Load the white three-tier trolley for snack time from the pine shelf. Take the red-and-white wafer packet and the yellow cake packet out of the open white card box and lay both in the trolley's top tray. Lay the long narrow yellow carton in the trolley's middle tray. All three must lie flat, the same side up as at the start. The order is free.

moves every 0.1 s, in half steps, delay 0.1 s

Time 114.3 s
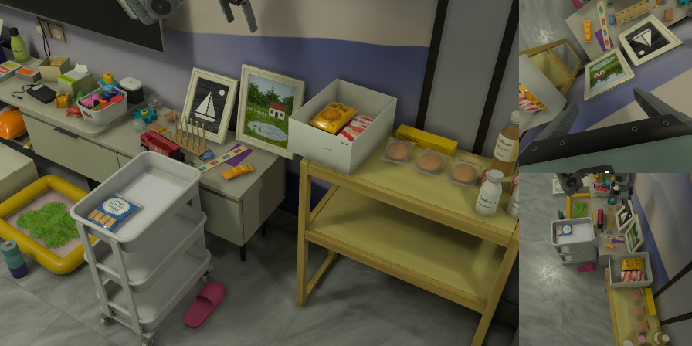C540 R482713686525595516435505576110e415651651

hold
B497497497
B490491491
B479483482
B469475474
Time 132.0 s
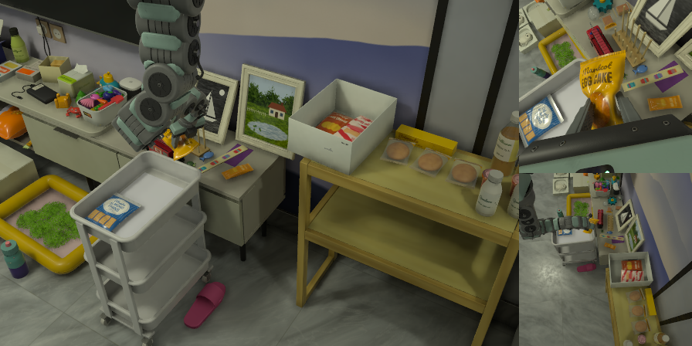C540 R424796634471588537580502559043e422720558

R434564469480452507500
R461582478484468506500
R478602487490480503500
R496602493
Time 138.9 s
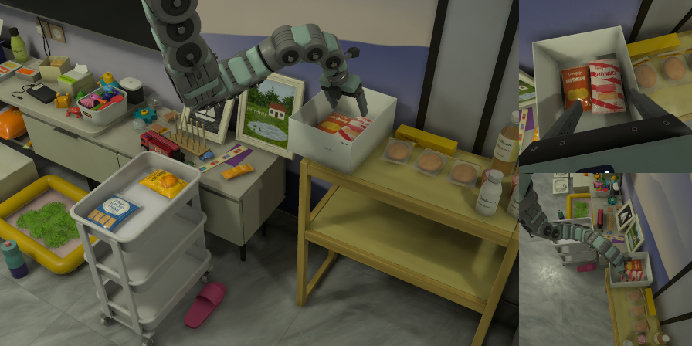C540 R564748610531590529580491440094e489696584

R512544514500512500500
R521564522500512500500
R525578523502510499500
R527574522502506499500
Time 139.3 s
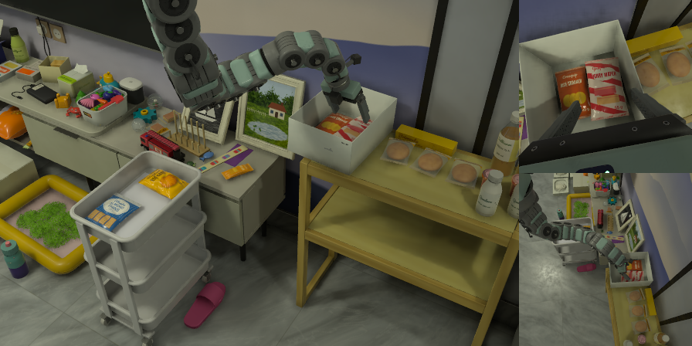C540 R567757612533591526575491435100e489699584

R521564519
R519548516
R512540511
R512532508
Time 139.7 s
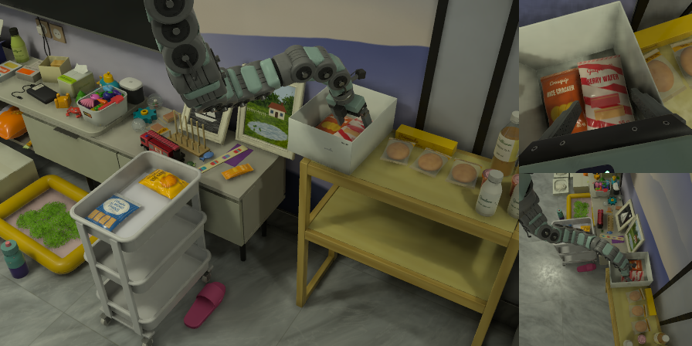C540 R572771616534591525573491433100e494705582

R508526506
R505512503502502499500
R503502503
hold
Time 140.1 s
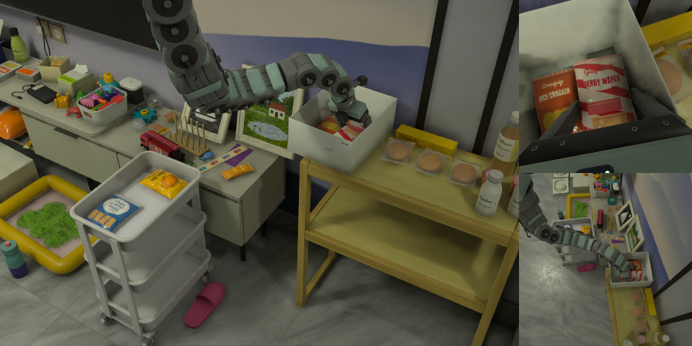C540 R574776618534590525573491432100e496707581

hold
hold
R500500500500500500460
R500500500500500500460
R500500500500500500460
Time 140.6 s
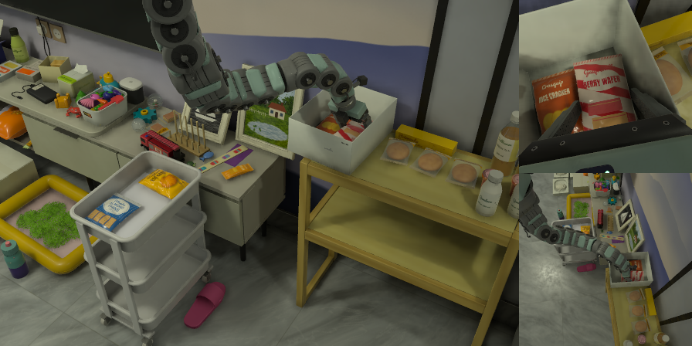C540 R574776618535590525573491432100e496707581

hold
R500500500500500500460
R500500500500500500490
R501500502500500500490
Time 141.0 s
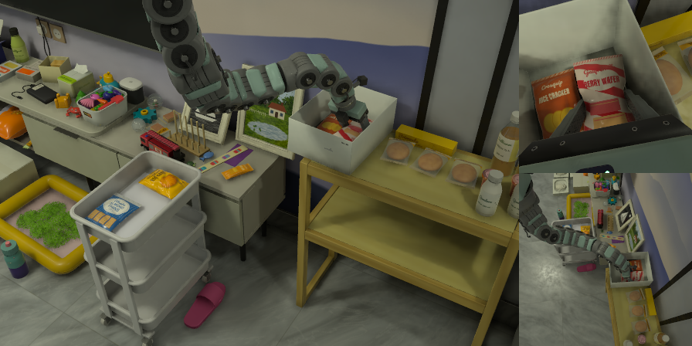C540 R574776618535590525573491432072e496707581

R501500502500500500490
R500500500500500500490
R499500498500500500490
R500500500500500500490
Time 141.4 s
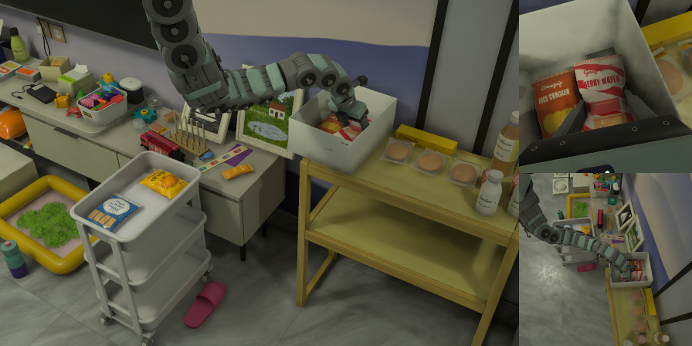C540 R574776618535590525573491432071e496707581

R500500500500500500490
R500500500500500500490
R500500500500498500490
R500500500500500500490
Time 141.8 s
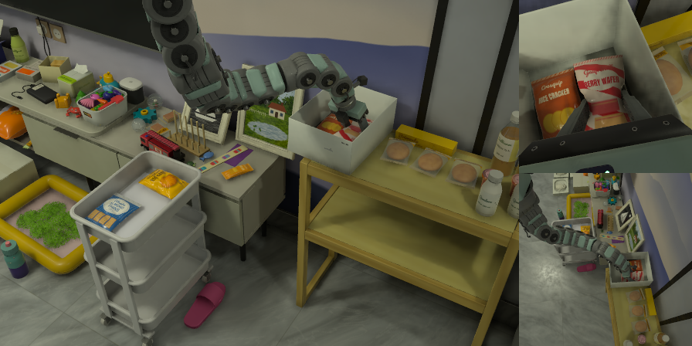C540 R574776618535590525573491432062e496707581

R500500500500500500490
R498500501500500500490
R500500500500500500490
R500500500500500500490
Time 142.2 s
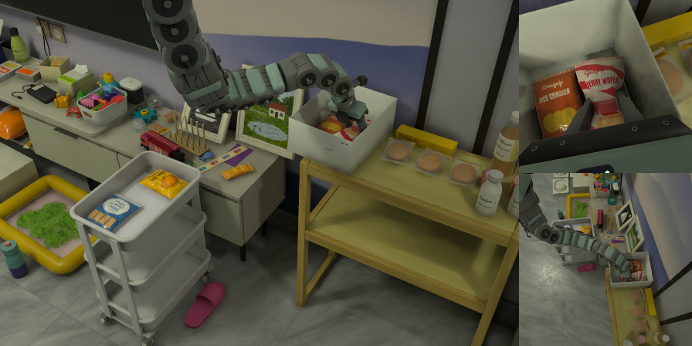C540 R574776618534590526573491432043e496707581

hold
hold
R502500499500500500494
hold
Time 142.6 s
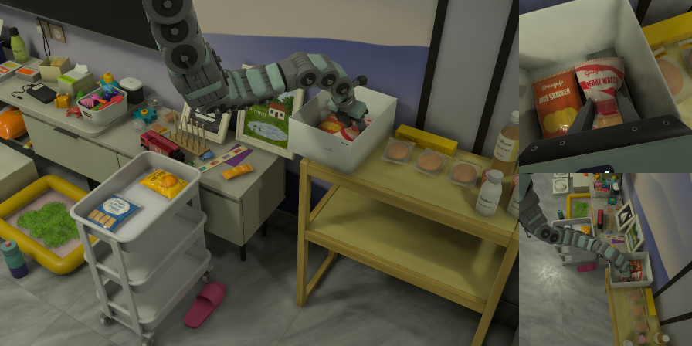C540 R574776618534590526573491432042e496707581

hold
R500500500
R500492500
hold
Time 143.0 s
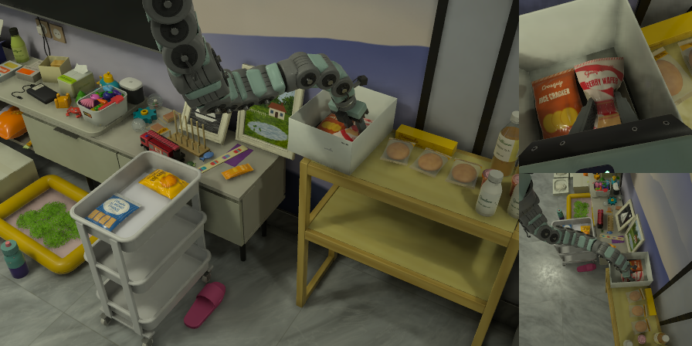C540 R574776618534590526573491432037e496707581

R500496500
hold
hold
R498488501
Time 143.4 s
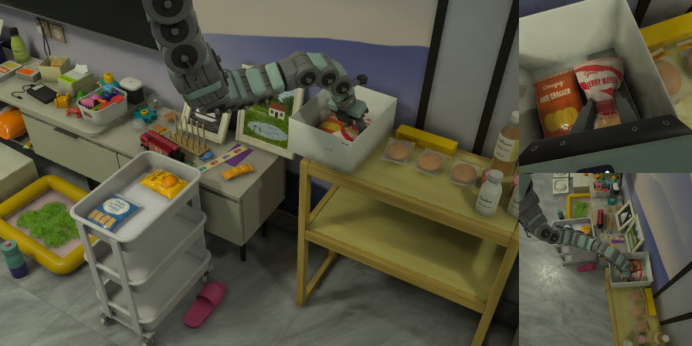C540 R574775618534590526573491432037e496706581

R496474501
R493450501
R492432499
R490414498
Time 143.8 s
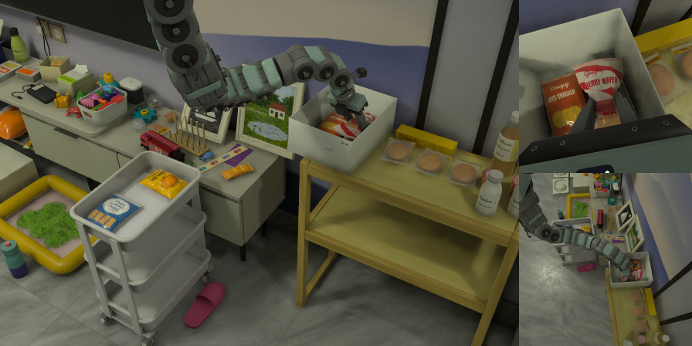C540 R573767618535590526573492432037e495704582

R489404496
R490408498
R490424501
R493442498
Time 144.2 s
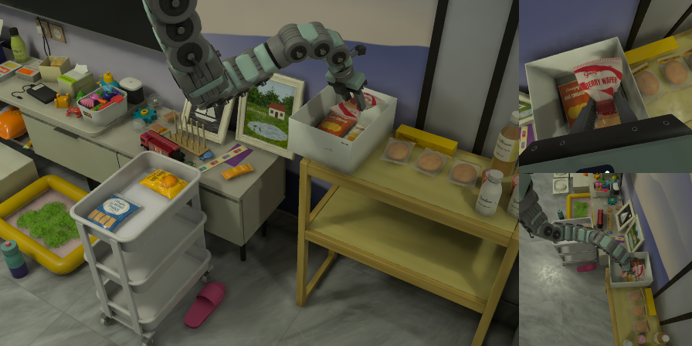C540 R571748617535590526573491432037e493696586

R494462500e502474514
R497480497
hold
R499498498
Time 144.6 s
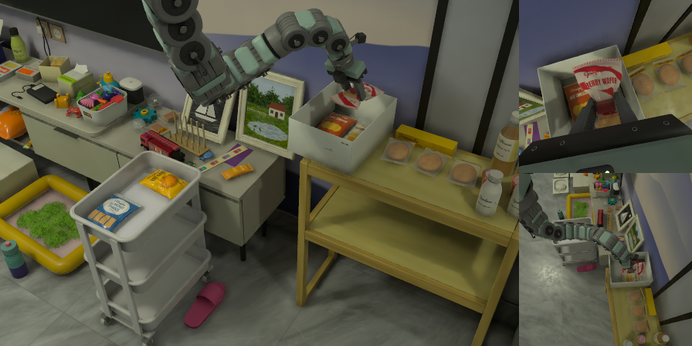C540 R570741617535590526573491432037e493691589

hold
hold
hold
hold
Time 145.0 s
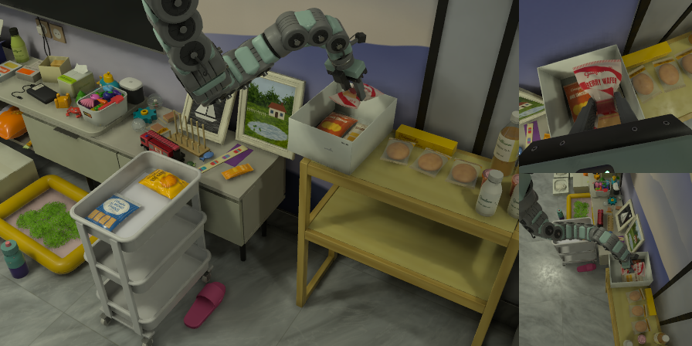C540 R570741617534590526573491432037e493691589

hold
hold
hold
hold
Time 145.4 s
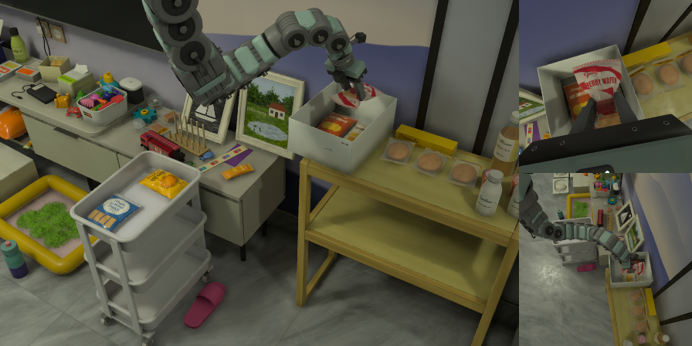C540 R570741617534590526573491432037e493691589

hold
hold
hold
hold
hold
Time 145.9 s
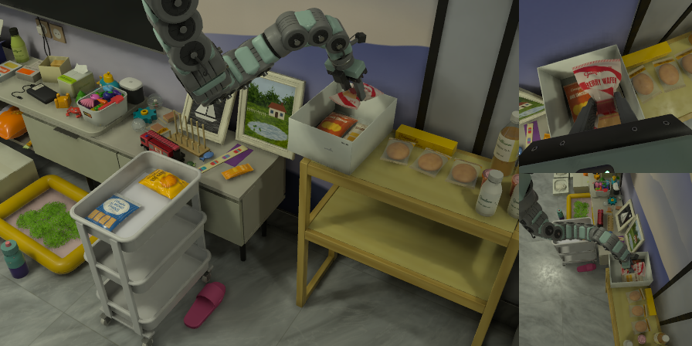C540 R570741617534590526573491432037e493691589

R482496507500506500500
R462492514503514500500
R433490523506522500500
R410488527506528500500
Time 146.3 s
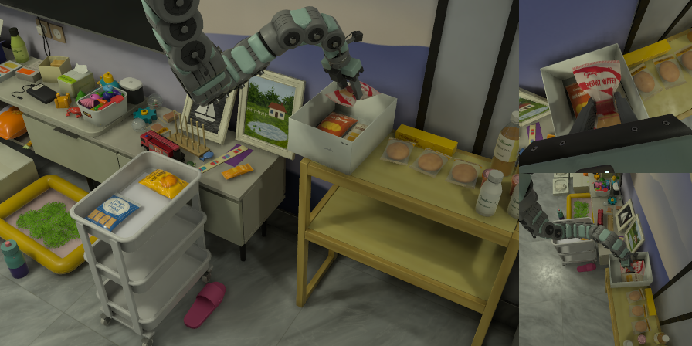C540 R566739618536590525570492429037e489691591

R391488529507532499500
R380492529506532498500
R376498524504530499500e362496507
R372506522504526499500e364494497
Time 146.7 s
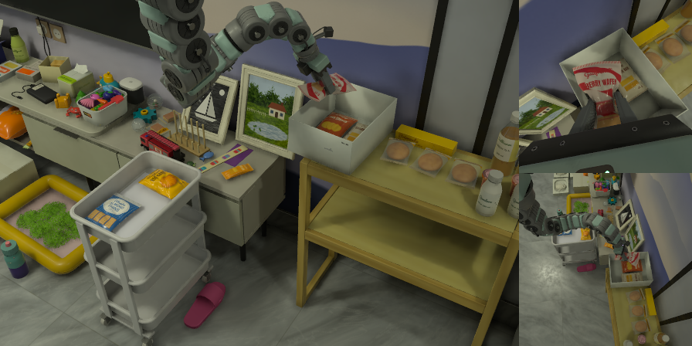C540 R545737624541588522553496415037e464690595

R372512517504520499500
R373518511504516499500
R375526507504512499500
R375532504504508499500
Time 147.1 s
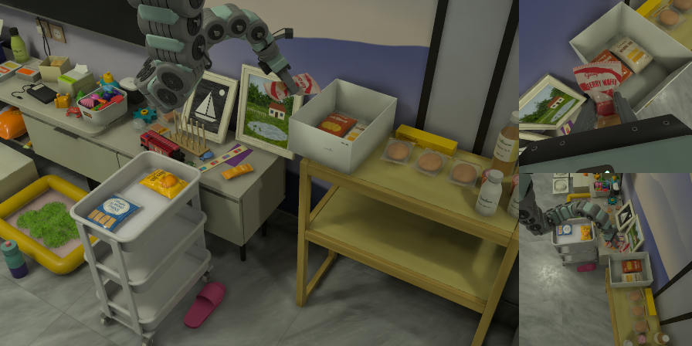C540 R518739627545587519539499408037e437690592

R376538496
R377544491500498500500e424530423
R383548489502494499500
R386554484502490499500e443530412
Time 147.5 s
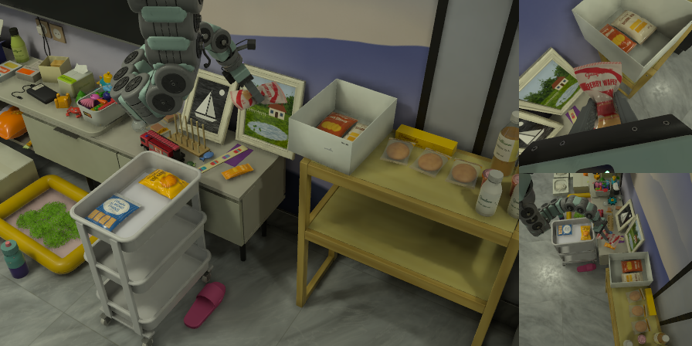C540 R494745627546587519536501407037e417694577

R387560481501486502500e458534407
R390564478500482503500e466530408
R390566473498480501500e473528410
R389564474498480501500e483532412
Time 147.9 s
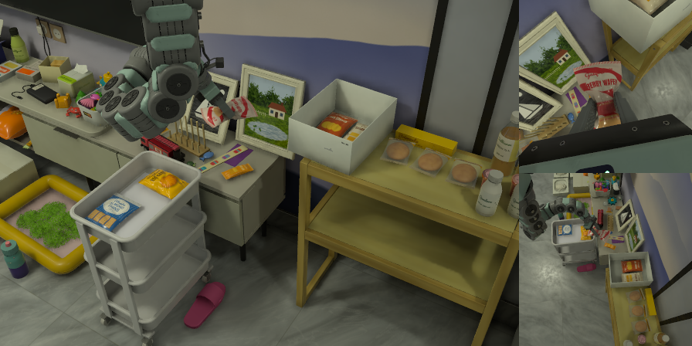C540 R471757624545586524544502410037e407701558

R393566470498480501500
R396566467498480501500
R393566467498480501500
R392566463498480501500e496528440
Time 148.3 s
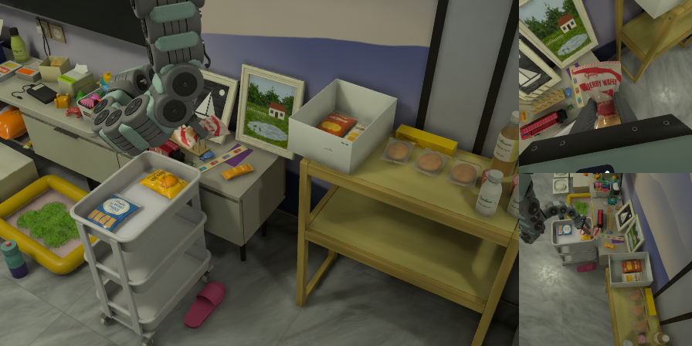C540 R445773617540587529558501418037e403706541

R397566459496478501500e502530446
R400566454496478501500
R401566448494478502500
R406566438493480501500
